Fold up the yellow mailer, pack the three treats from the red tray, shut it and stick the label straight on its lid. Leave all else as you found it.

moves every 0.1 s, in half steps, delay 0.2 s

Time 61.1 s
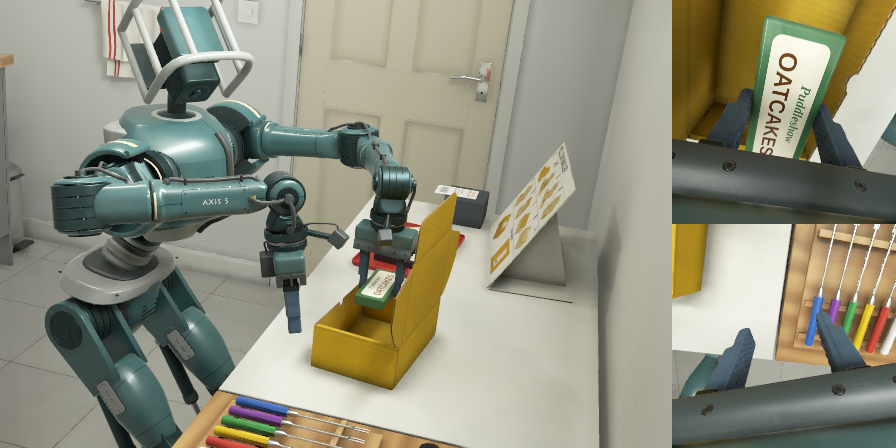C520 R497663569516599493510491401060e415615557 L535677630499600501407499535057e523624705

L501598491
L502578497
L501550498e498520496
L500522500
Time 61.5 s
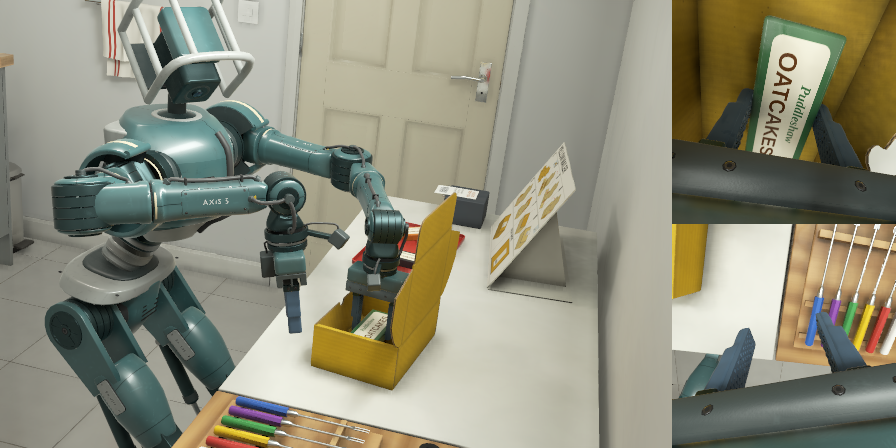C520 R497663569516599493510491401060e415615557 L534696624500600500408500540057e520635697

hold
hold
L500500500500500500521
L500490503
L501450506
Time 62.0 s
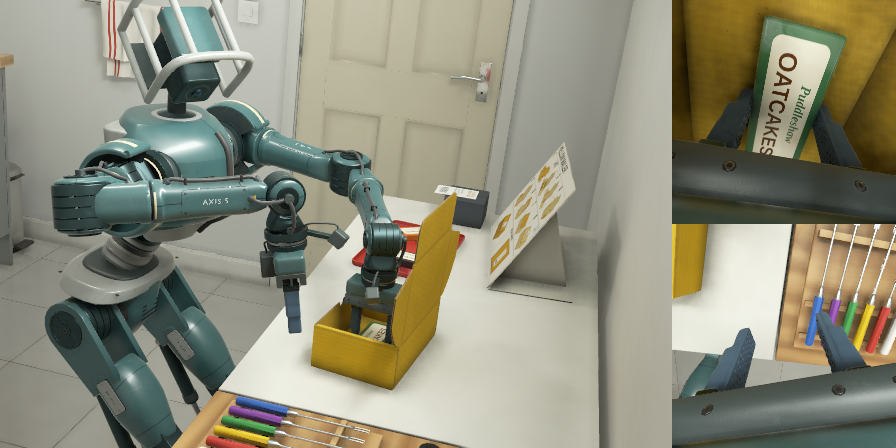C520 R497663569516599493510491401060e415615557 L534701624500600500408500540057e519637697

L503410510
L506394516500496500500
L507400529500492500500e512446525
L512428560500478500500e525456562
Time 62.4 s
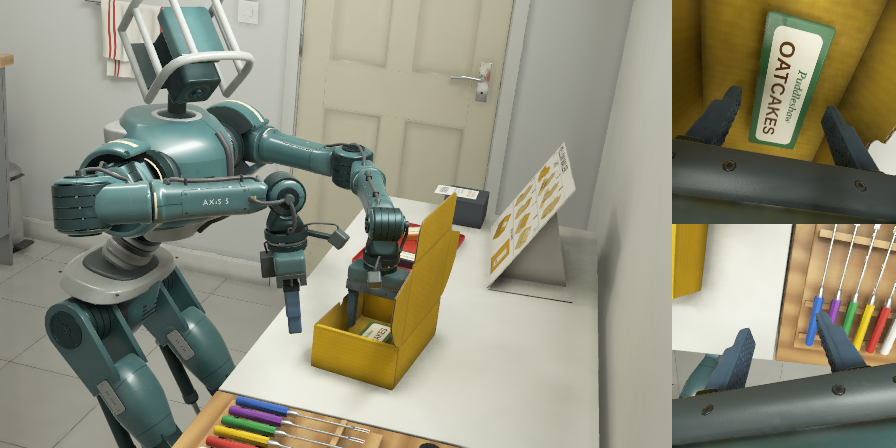C520 R497663569516599493510491401060e415615557 L534690625500600500408500540078e521633698

L516458592500464500500e537472594
L520482614502454501500e537486614
L522492623500450503500e530492621
L521500627500448503500
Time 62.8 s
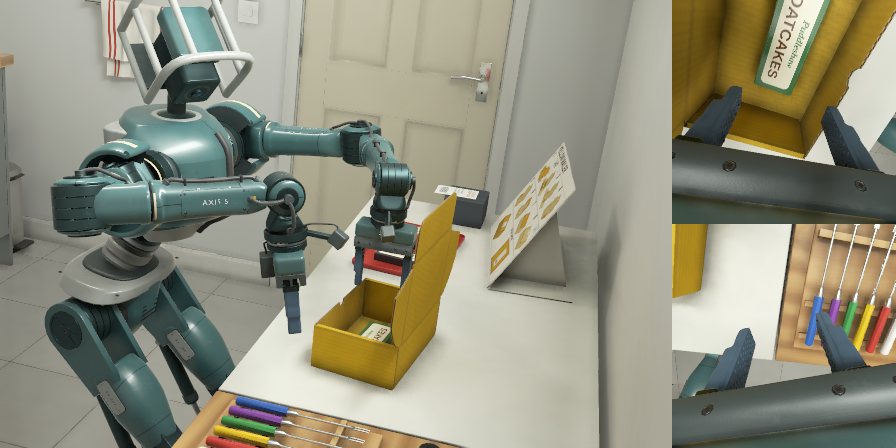C520 R497663569516599493510491401060e415615557 L537674637501600500403501525078e526623711

L521504627502448501500
L521504627502446501500
L520502624502446501500e489504617
L521504627502448501500e478500619
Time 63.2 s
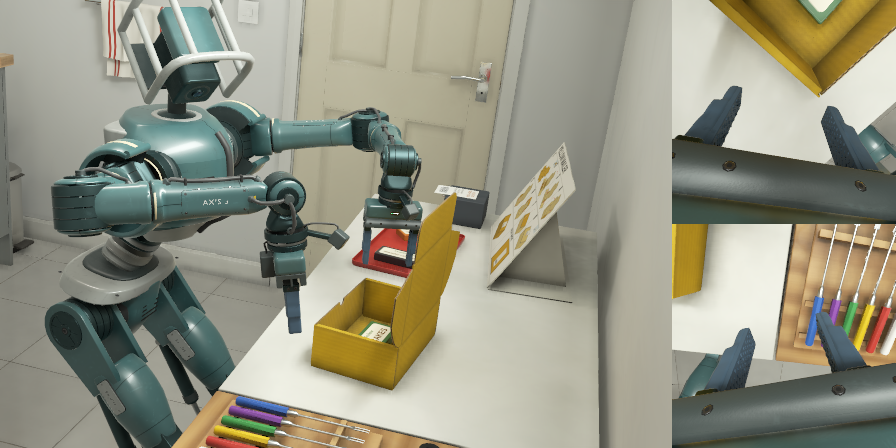C520 R497663569516599493510491401060e415615557 L541673664500600500401500487078e530623738

L521502627500448500500
L519502626500448500500
L520502624502448501500
L522502625502448501500
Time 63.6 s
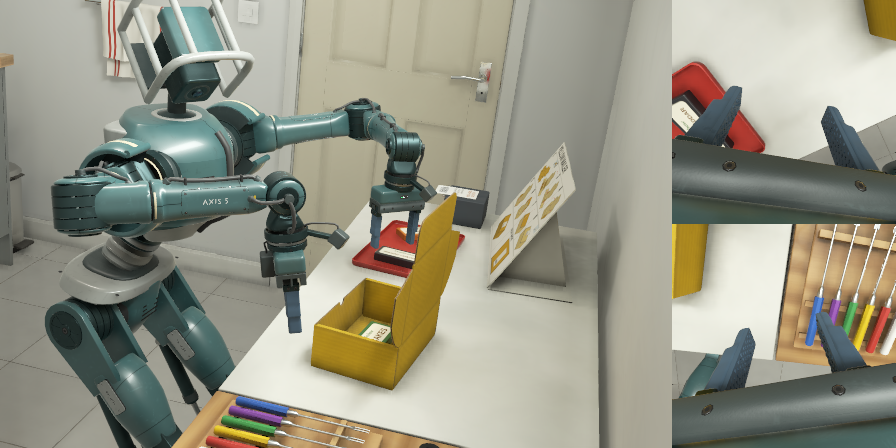C520 R497663569516599493510491401060e415615557 L546673692501600500414500449078e526624764

L522502625502448501500
L520502624500448500500
L519502616500452500500e445510564
L510502573502470501500e462500540
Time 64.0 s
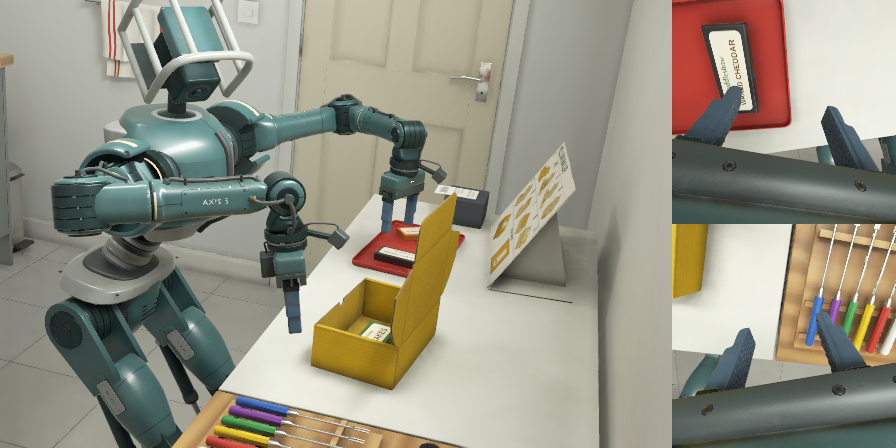C520 R497663569516599493510491401060e415615557 L551674722500600500444500417078e512628789

L504502522e490500510
L501500498500500500500e501500498
L501500498
hold
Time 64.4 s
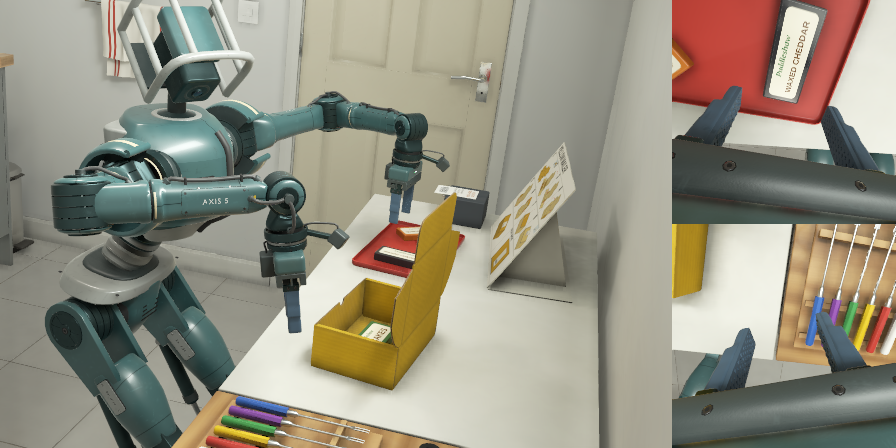C520 R497663569516599493510491401060e415615557 L553674735500600500461500408078e508629794

L501506498
L513538492
L524572487
L524590487
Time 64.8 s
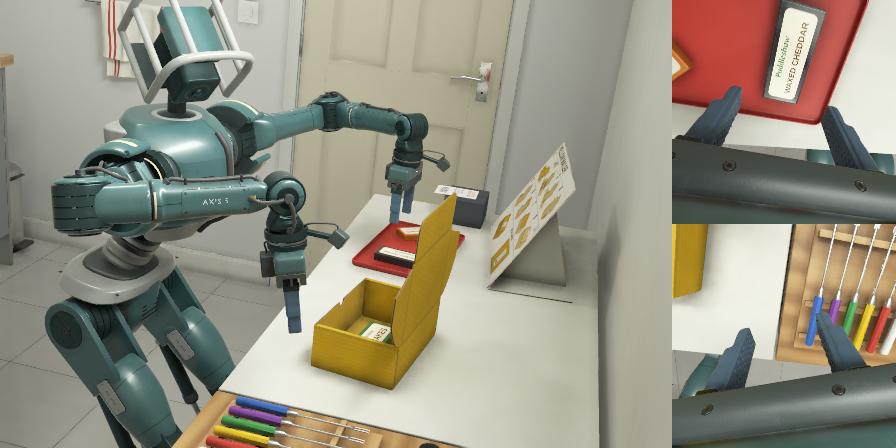C520 R497663569516599493510491401060e415615557 L553674735500600500460500408078e508628794

L519590491
L509576494
L501558498
L500532500
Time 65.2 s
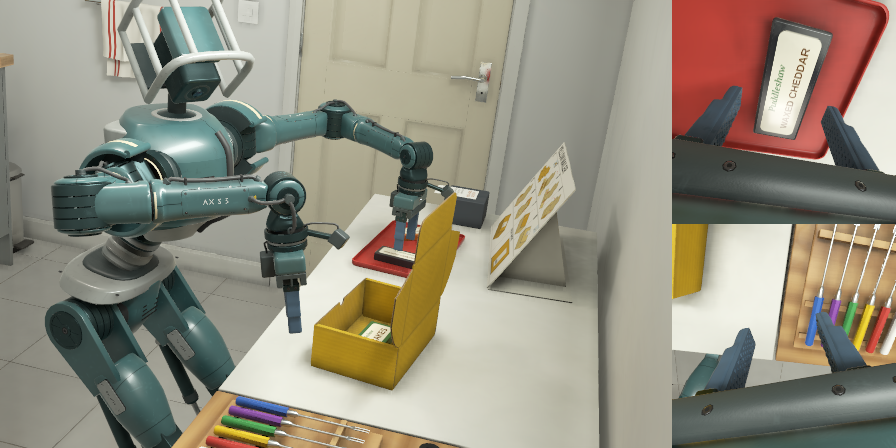C520 R497663569516599493510491401060e415615557 L558692733500600500460500408078e511633791

L500510500
hold
hold
L500498500500500500497
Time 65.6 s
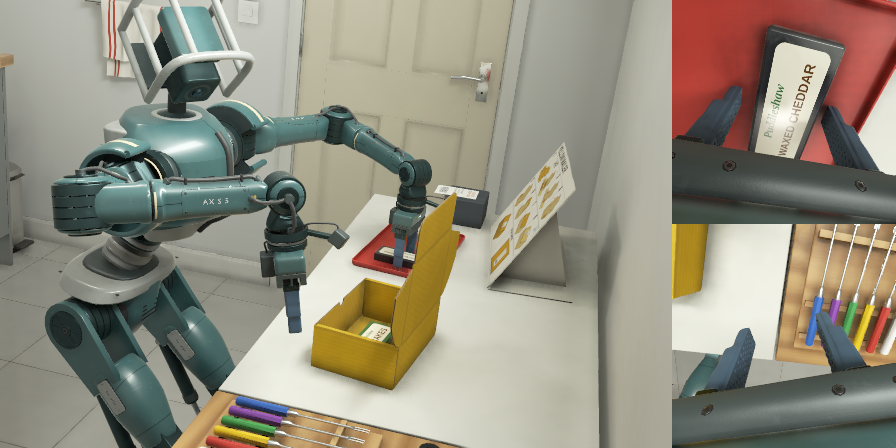C520 R497663569516599493510491401060e415615557 L558700732500600500460500408078e511635790

hold
L500500500500500500497
hold
L502500501500500500497
hold
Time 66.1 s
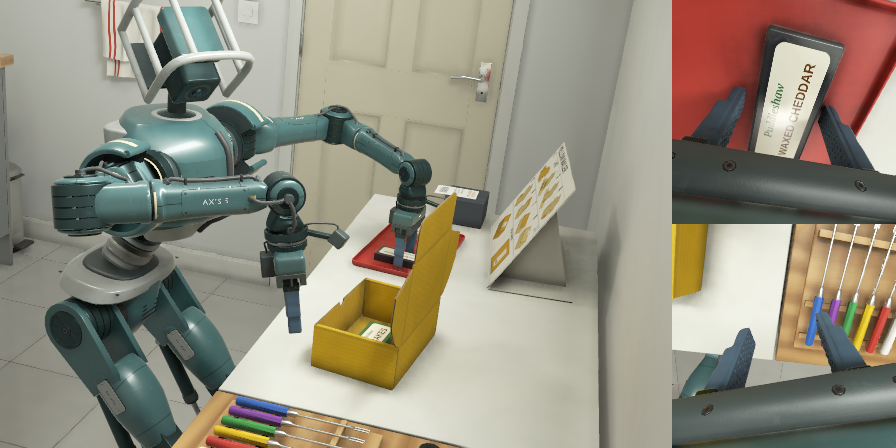C520 R497663569516599493510491401060e415615557 L558700732500600500460500408072e511635790

L500500500500500500497
hold
L500500500500500500497
hold
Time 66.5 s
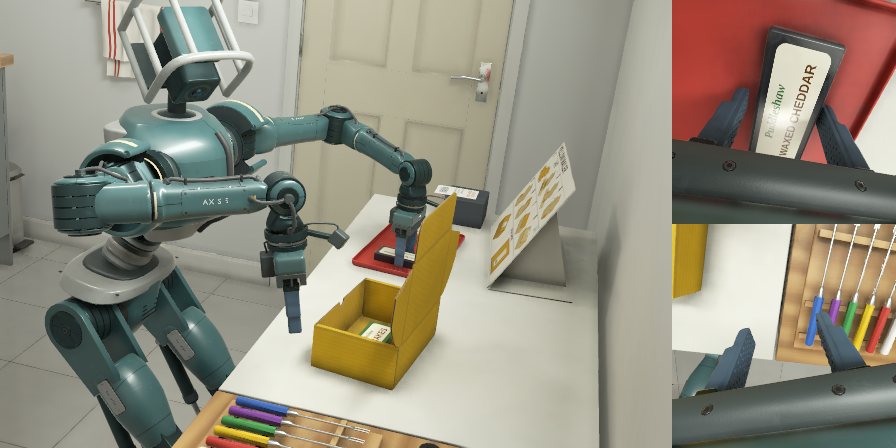C520 R497663569516599493510491401060e415615557 L558700732500600500460500408066e511635790

L500500500500500500497
hold
L500500500500500500497
hold
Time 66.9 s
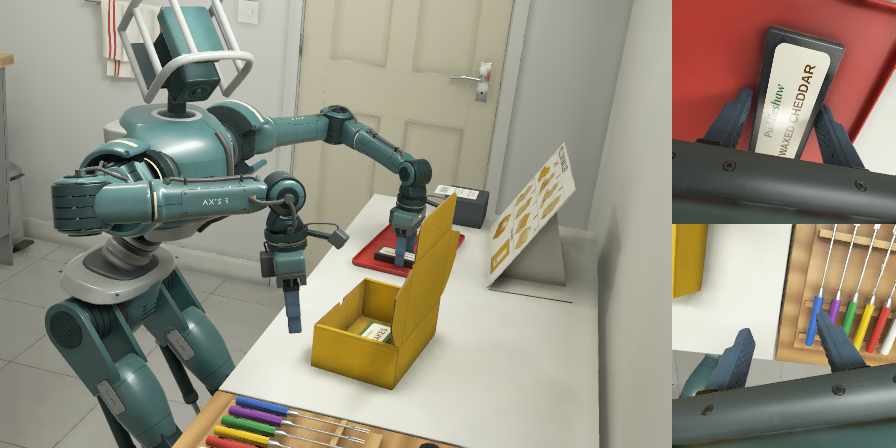C520 R497663569516599493510491401060e415615557 L558700732500600500460500408060e511635790

L500500500500500500497
hold
L500500500500500500497
hold
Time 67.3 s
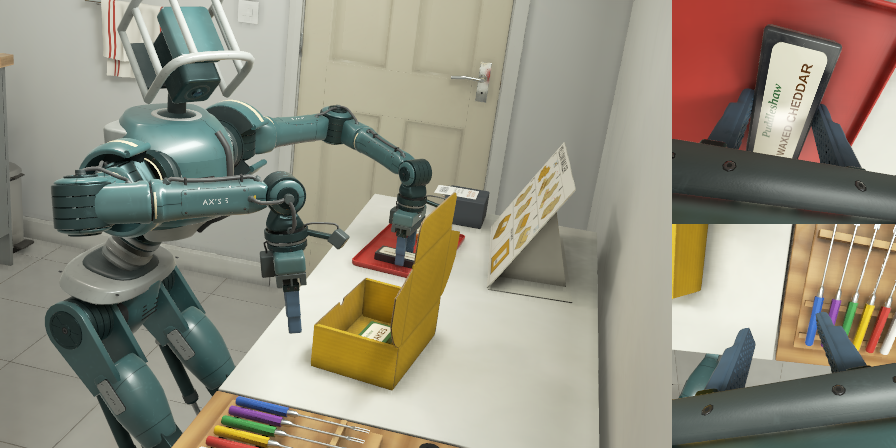C520 R497663569516599493510491401060e415615557 L558700732500600500460500408055e511635790

L500478497
Re500500500 L497438493500504500500e501478498
L492418473500514500500e507468490
L487432442501530498500e523474470
L481452416503546500500
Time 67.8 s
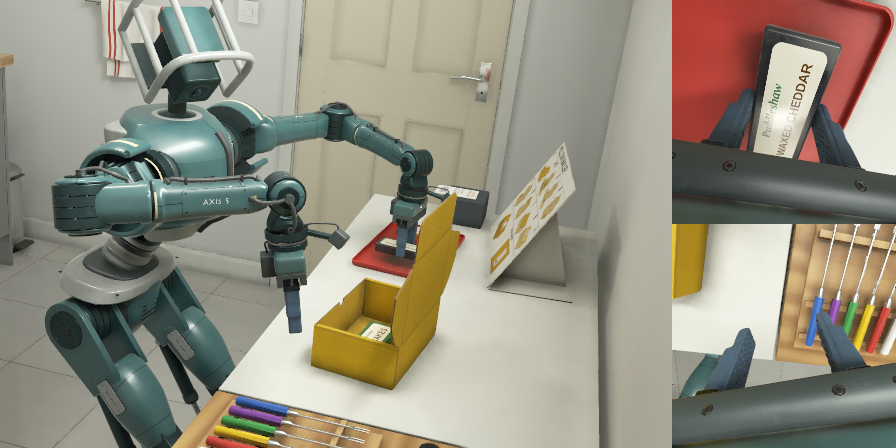C520 R497663569516599493510491401060e415615557 L557689730500600499456499410055e512631789

L478462399502556501500
L476468391500560500500
L475472390500560500500
L476476388500558500500
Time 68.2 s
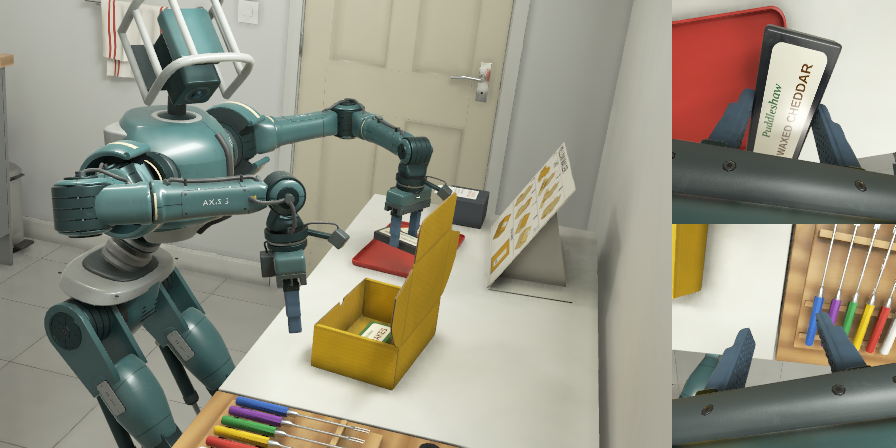C520 R497663569516599493510491401060e415616557 L553681712500600500428500430055e518628780

L474478387499556502500e534482409
L474482387499552502500e529484403
L475484385498550499500e522488398
L475488385498548499500e514490400
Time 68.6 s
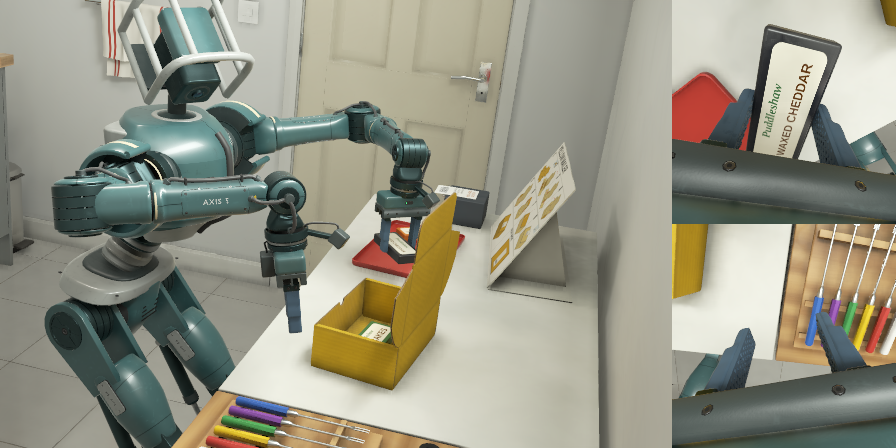C520 R497663569516599493510491401060e415615557 L548676687499600500406500467055e527625762

L474490387498544499500e506488397
L474492387500540500500
L475496385500538500500
L475500385498536499500
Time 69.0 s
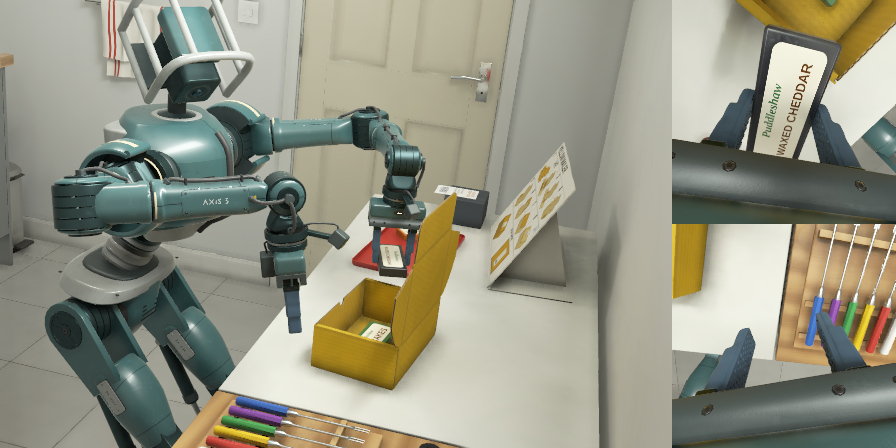C520 R497663569516599493510491401060e415615557 L542674662500600500400500502055e530623739

L475502385498534499500
L478510392498532499500e465506390
L480526403498528499500e461512406
L486550429498518499500e468526434
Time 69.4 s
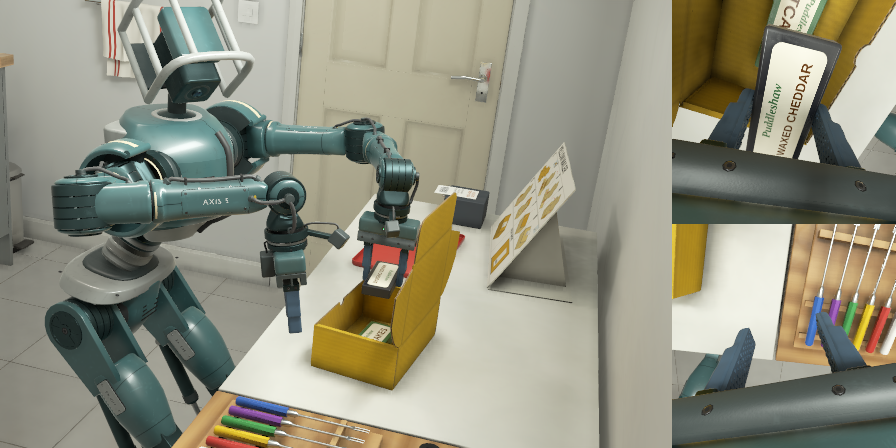C520 R497663569516599493510491401060e415615557 L537674637499600500404499529055e527624713

L494580464498508499500e486542468
L499586487e498542486
L501572496
L500544500
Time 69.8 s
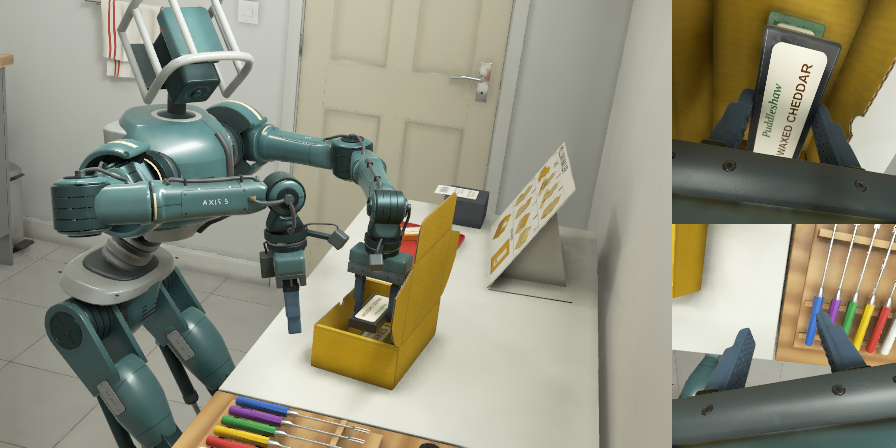C520 R497663569516599493510491401060e415615557 L534688624500600500408500540055e520629698

L502520501
L502502501
hold
hold
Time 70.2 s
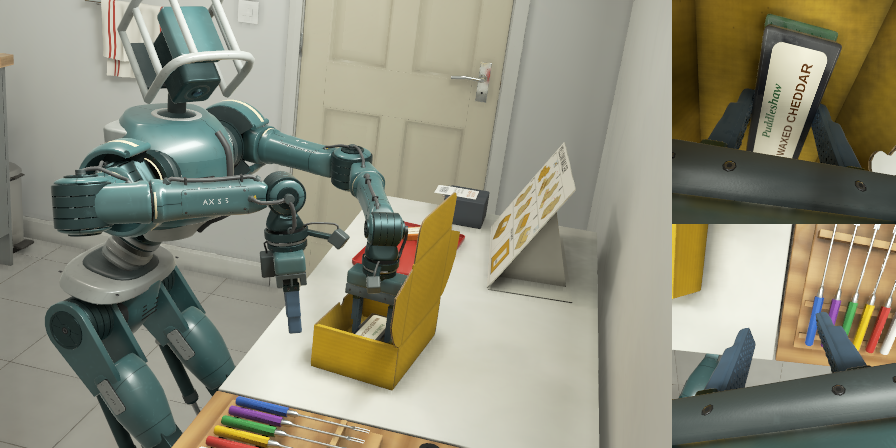C520 R497663569516599493510491401060e415615557 L534696624500600500408500540055e520635697

hold
L500500500500500500522
L502490501
L501454506
L504416512
L508408527500502500500
L512420545500506500500
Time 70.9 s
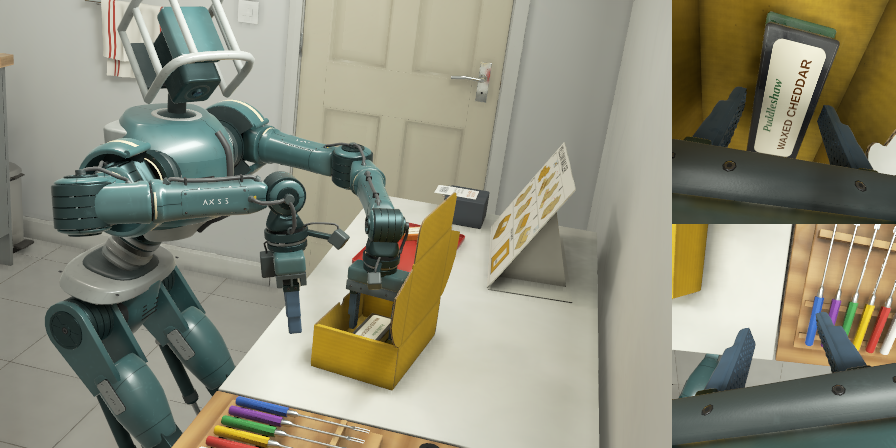C520 R497663569516599493510491401060e415615557 L534692624500600500408500540075e520633698

L520450573502510501500e528468571
L526474596502514501500e534480595
L530490611502516501500e532494611
L530494614500516500500e525498610
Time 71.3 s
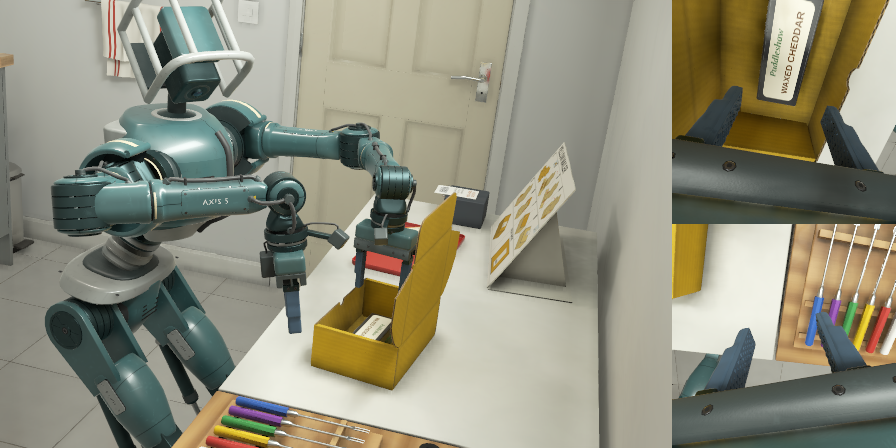C520 R497663569516599493510491401060e415615557 L537675634500600500410500544077e525624708

L531496617500516500500e517502612
L529500616502516501500e508506608
L529502616502518501500e499508606
L531502617502518501500e491506604
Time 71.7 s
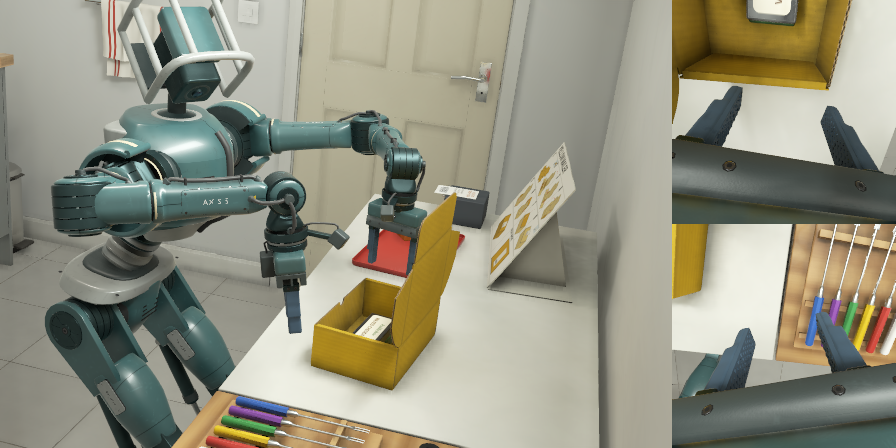C520 R497663569516599493510491401060e415615557 L543673659501600499416501554077e530623733

L532500615500518500500e484508599
L530502614500516500500e478506594
L529502616502516501500
L529500616502516501500
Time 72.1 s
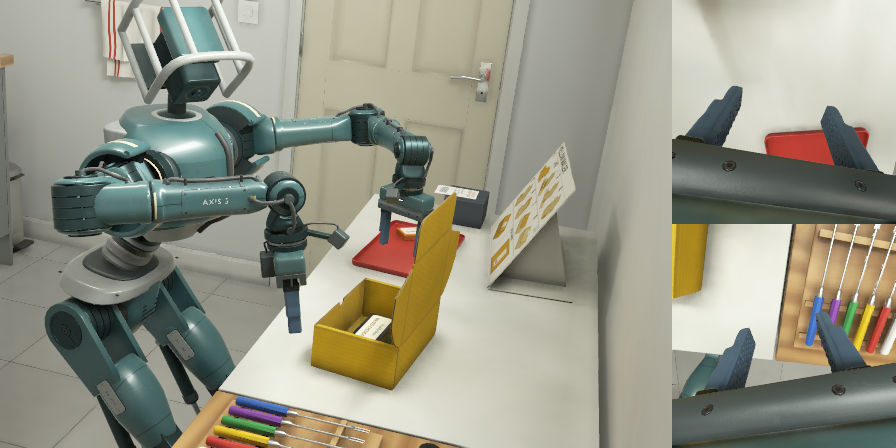C520 R497663569516599493510491401060e415615557 L550673685501600500424501565077e529625756

L530502614500518500500
L530502614500518500500
L530500614500516500500
L530500614500516500500e459506559
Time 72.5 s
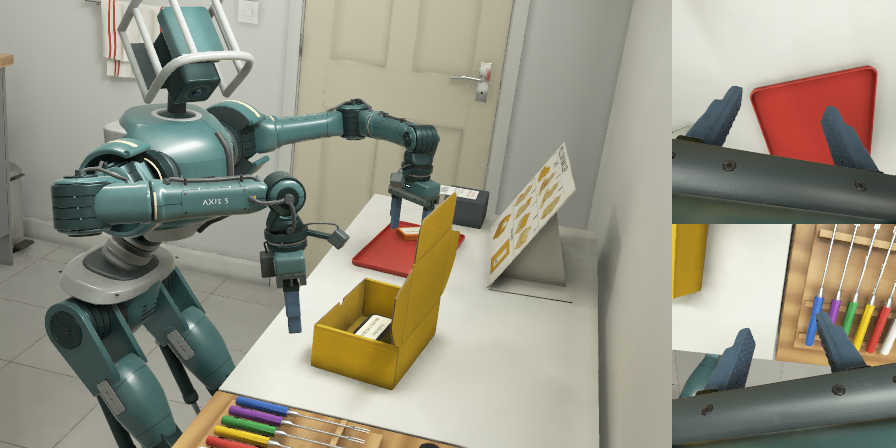C520 R497663569516599493510491401060e415615557 L556673710500600500433500574077e521627775

L530502614500518500500e459502552
L531502617500518500500
L532500615500518500500
L530500614501518498500
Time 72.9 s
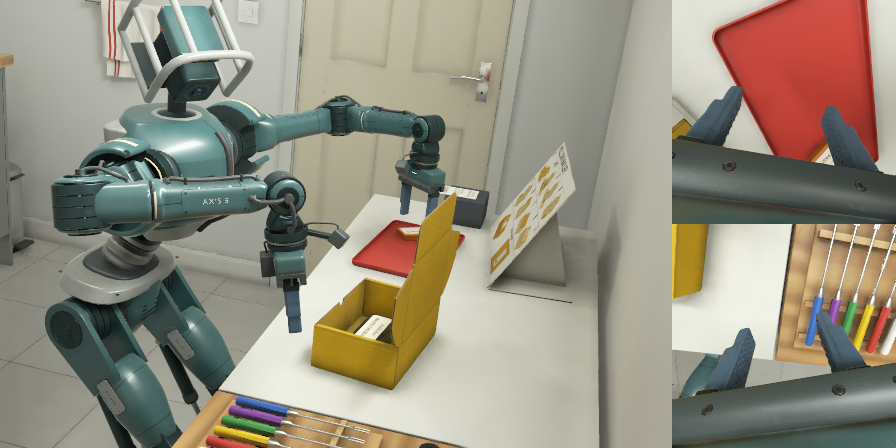C520 R497663569516599493510491401060e415615557 L563674735500600500443500582077e512629789

L530502614501516498500
L529502616500516500500
L530500614500518500500
L528500607501518498500
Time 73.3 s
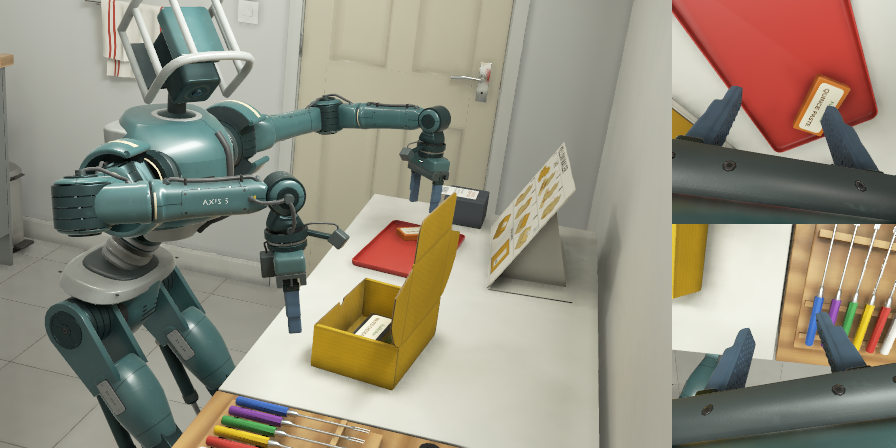C520 R497663569516599493510491401060e415615557 L570674760500600500454500589077e505631796

L516500568
L506500523
hold
hold
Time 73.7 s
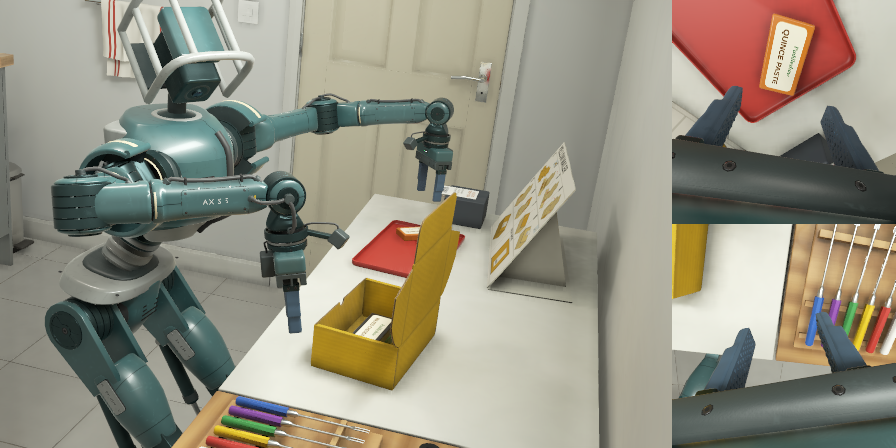C520 R497663569516599493510491401060e415615557 L575674782500600499464501593077e503632798

hold
hold
L492540490
L483578483e482510512
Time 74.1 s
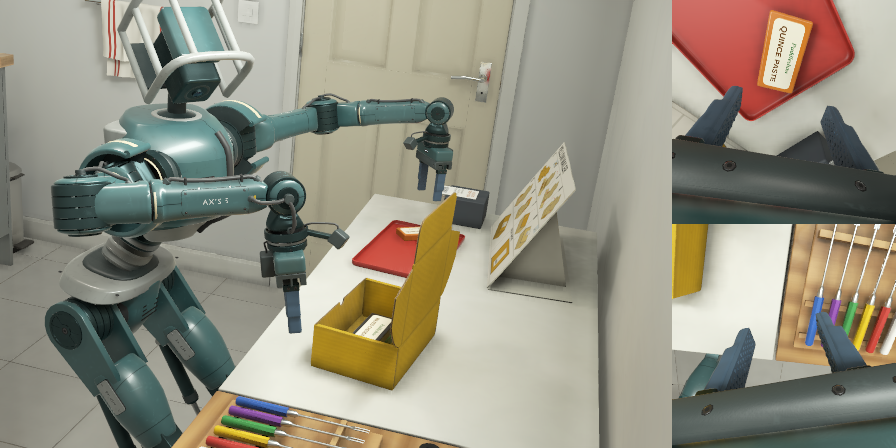C520 R497663569516599493510491401060e415615557 L575674782500600500464500593077e503632798

L480594486
L486590488
L493578493
L497558498
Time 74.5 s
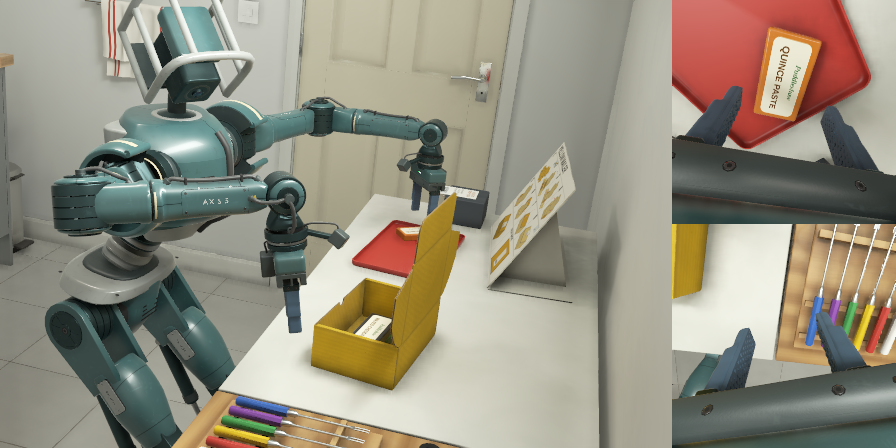C520 R497663569516599493510491401060e415615557 L572690779500600500464500593077e500634800

L500530500
L500510500
L500500500
hold
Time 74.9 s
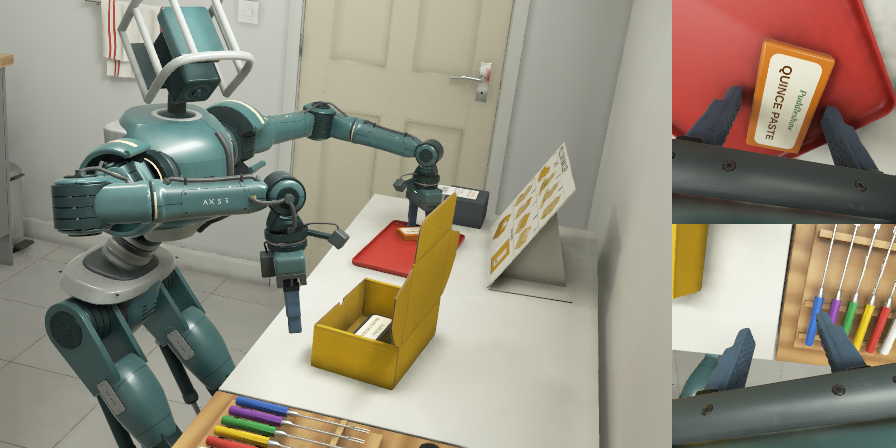C520 R497663569516599493510491401060e415615557 L571700778500600500464500593077e500636800

hold
hold
L500500500500500500497
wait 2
L500500500500500500497
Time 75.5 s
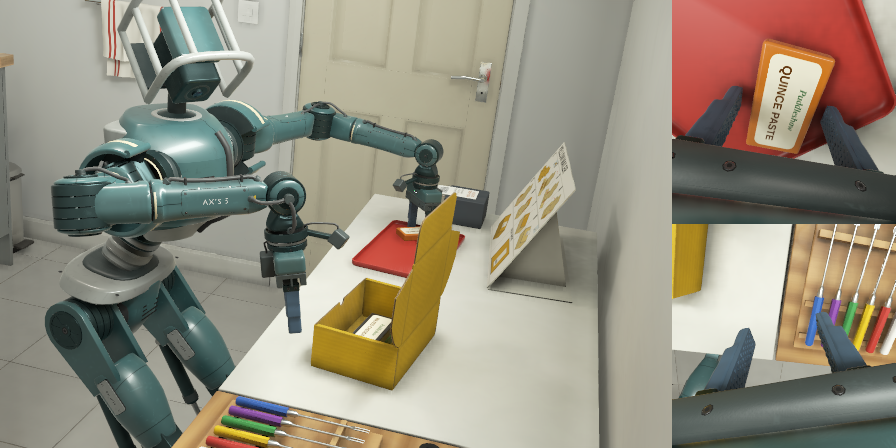C520 R497663569516599493510491401060e415615557 L571700778500600500464500593077e500636800

hold
L500500500500500500497
hold
L500500500500500500497
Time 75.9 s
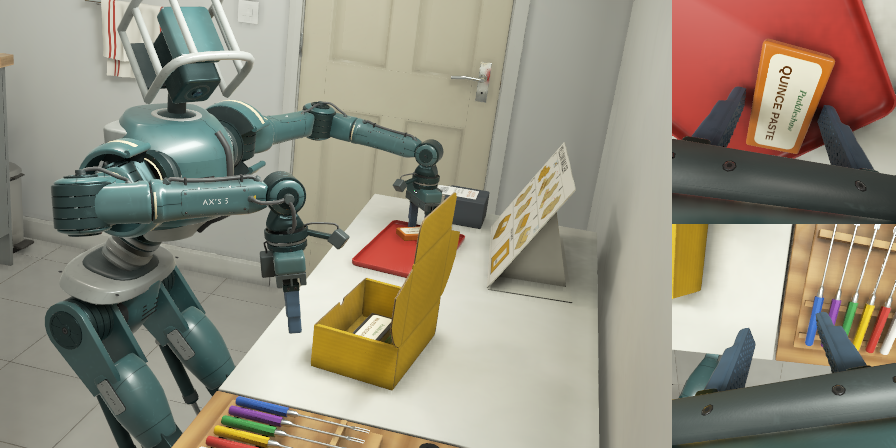C520 R497663569516599493510491401060e415615557 L571700778500600500464500593071e500636800

hold
L500500500500500500497
hold
L500500500500500500497
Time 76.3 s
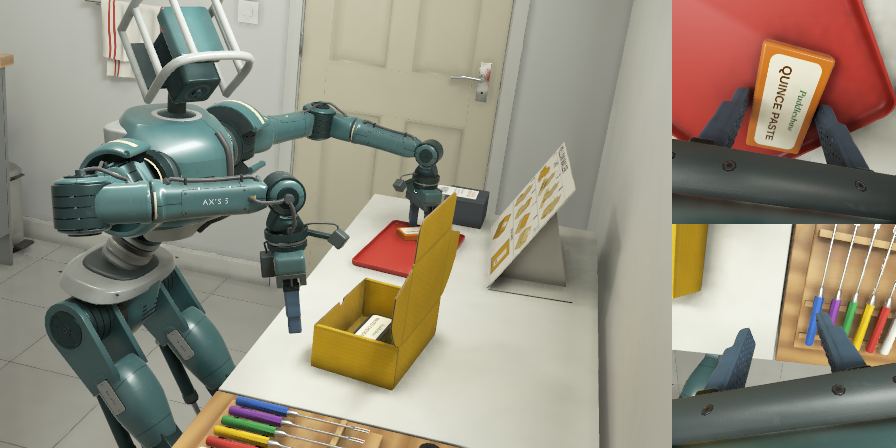C520 R497663569516599493510491401060e415615557 L571700778500600500464500593065e500636800

hold
L500500500500500500497
hold
L500500500500500500497
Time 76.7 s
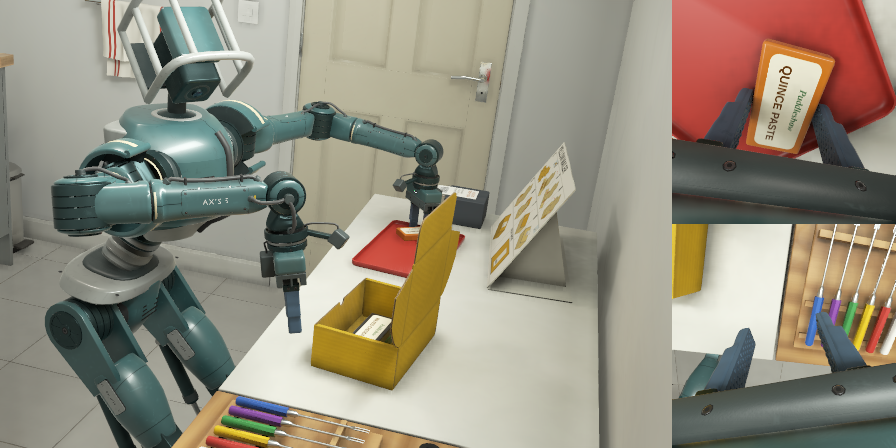C520 R497663569516599493510491401060e415615557 L571700778500600500464500593059e500636800

hold
hold
L499476494500500500497
L496436485500498500500
L490422459500494500500
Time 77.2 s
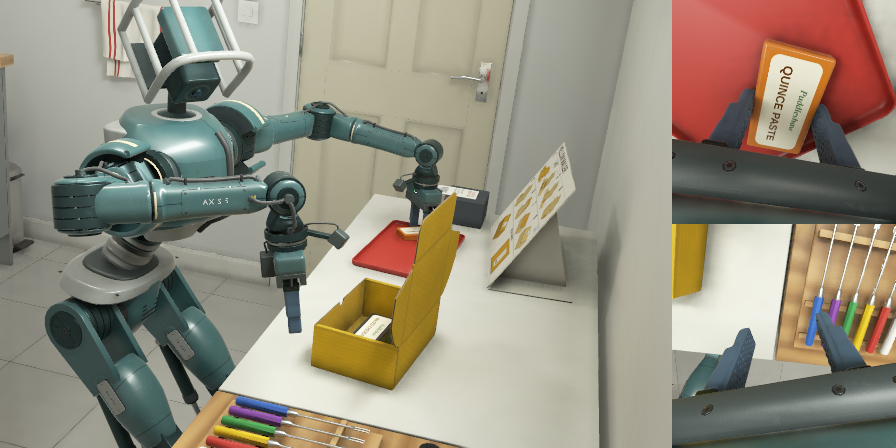C520 R497663569516599493510491401060e415615557 L571700778500600500464500593055e500636800

L481440423500488500500
L476462395502484501500
L472472383500484503500e530488475
L471478377499482502500e537488468
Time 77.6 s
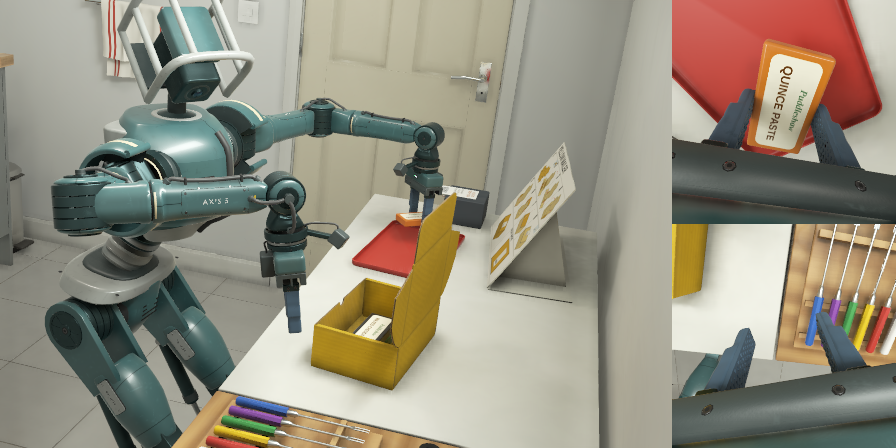C520 R497663569516599493510491401060e415615557 L568686766501600500458500591055e501634800

L470482379500482500500e537488465
L468484378500482500500e543486457
L471482377500482500500
L471484377499482502500
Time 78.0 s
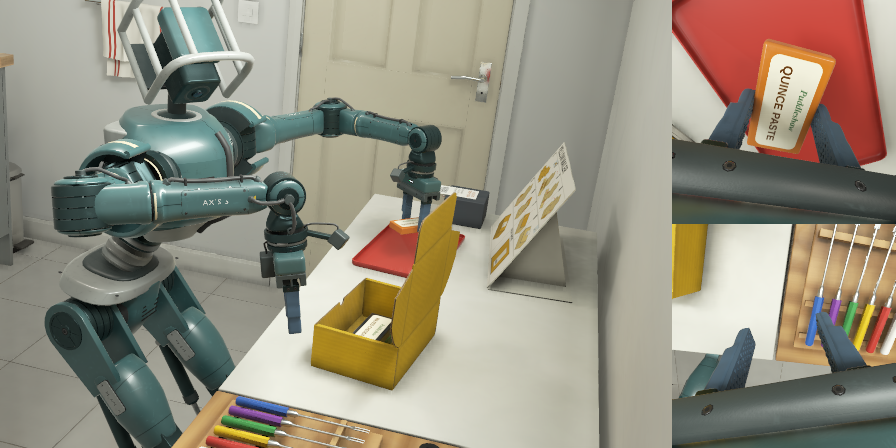C520 R497663569515599493510491401060e415615557 L562682739501600500446500584055e508632794

L470484376499480502500
L471484377500480500500
L471486377500482500500
L471488377500482500500e541482407
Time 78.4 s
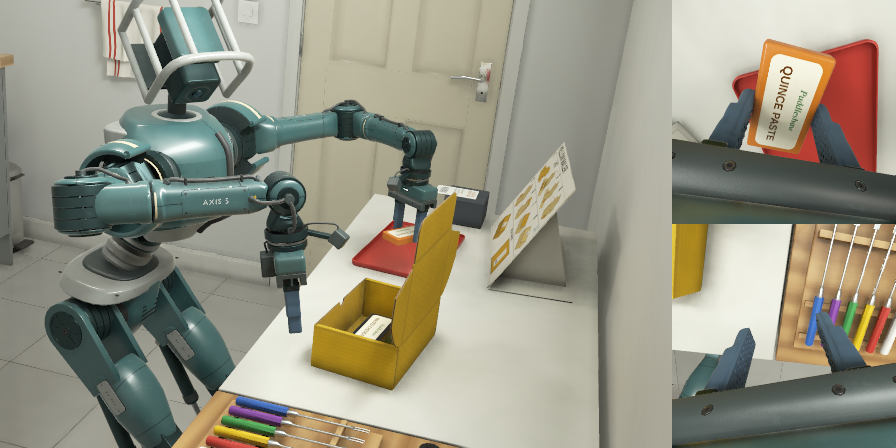C520 R497663569516599493510491401060e415615557 L555678713500600500435500576055e519629780

L470488379500480500500e534482402
L470488379500480500500e527484399
L471490377500482500500e520488392
L471492377498482499500e512490389
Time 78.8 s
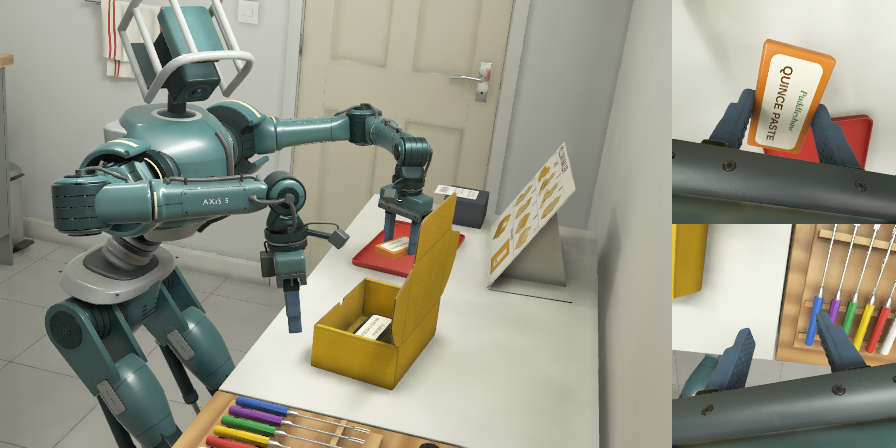C520 R497663569516599493510491401060e415615557 L549675686500600500425500566055e528626760

L471494377498482499500e503492387
L471496377498482499500e494494383
L473498378500482500500e483498385
L473502378500482500500e472498380
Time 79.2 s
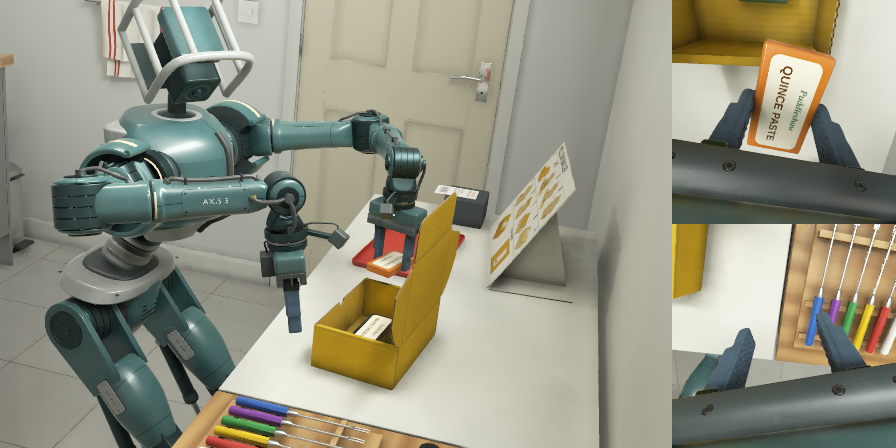C520 R497663569516599493510491401060e415615557 L543674658500600500416500555055e531624735

L471502377498482499500e461500382
L476522395498484499500e458510400
L483556427498490499500
L493576458498494499500
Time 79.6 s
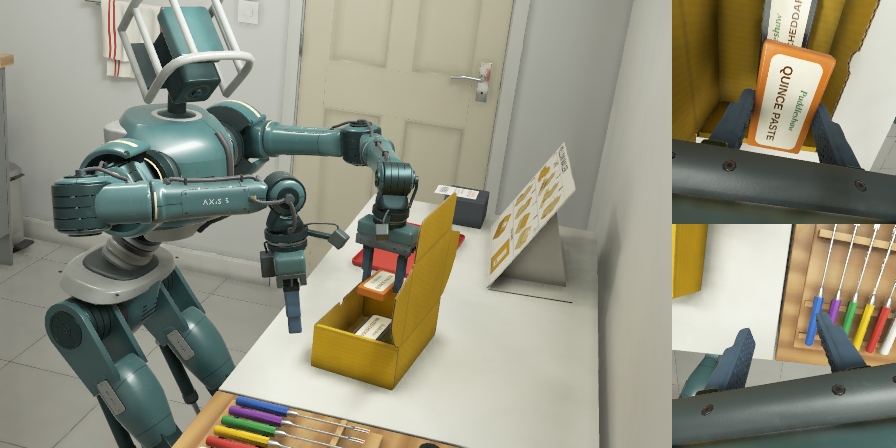C520 R497663569516599493510491401060e415615557 L536675632500600500410499543055e525623708

L498572482
L501550496
L500522500
hold
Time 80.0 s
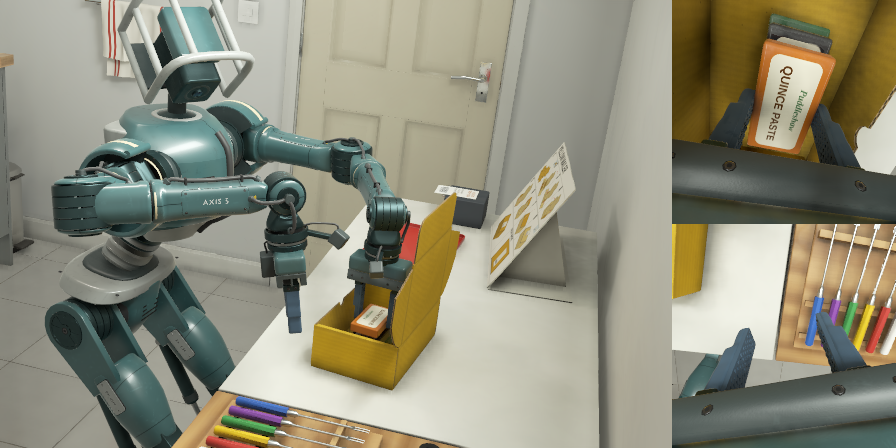C520 R497663569516599493510491401060e415615557 L534689624500600500408499539055e520631697

hold
R513478502499476504500 L502498501500500500513
R528454505500450507500 L500490503
R535446510500440510500 L504452508
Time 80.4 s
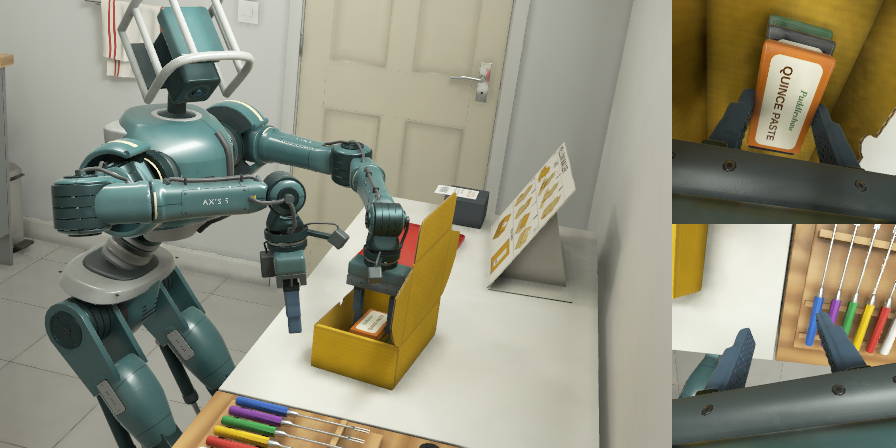C520 R497663569515599493512491401060e415615557 L534691624500600500408500539055e520632697

R533448509499442512500 L507416517
R534444507498440510500e551468521 L515406538493502503500e520450548
R536444508499440509500e552468524 L523418558485502507500
R540448509499442509500e557472527 L532432576478500511500
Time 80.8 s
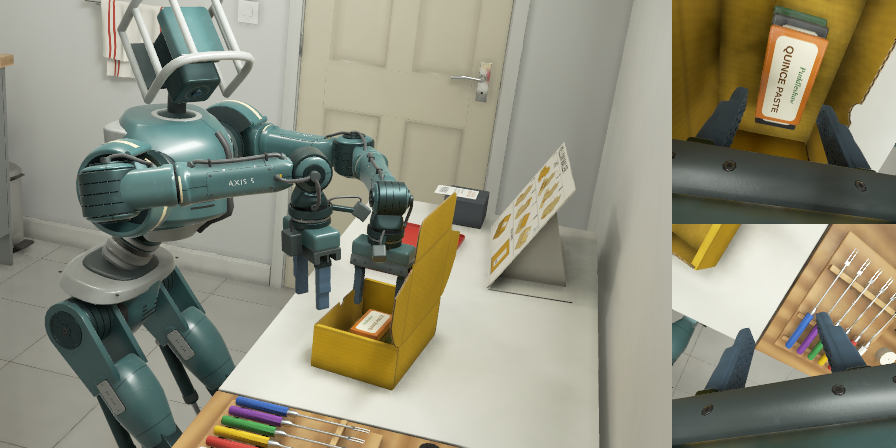C520 R504651571509600498554494416060e424610559 L535678626500600499408500539068e521628699

R548452509499442509500e566474534 L538442588474500513500
R558464509499450509500 L541448595474500513500
R566478510498462506500 L541450595471500514500
R572498509498478503500 L542450593471500514500
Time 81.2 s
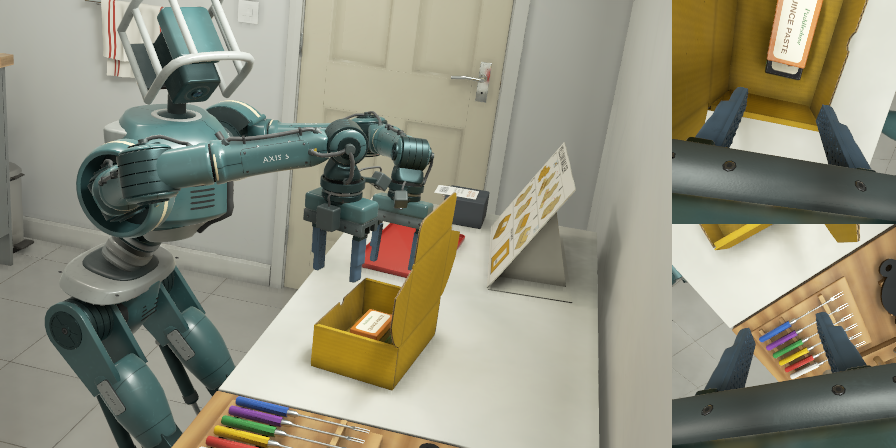C520 R514640573502600500585498447060e437604565 L543664644493598482408500540068e529622722

R578512511 L548448592471500514500
R582518511500498500500 L554450579470500515500e491512582
R576520510 L562456561470500515500
R545514505 L568470518473500510500
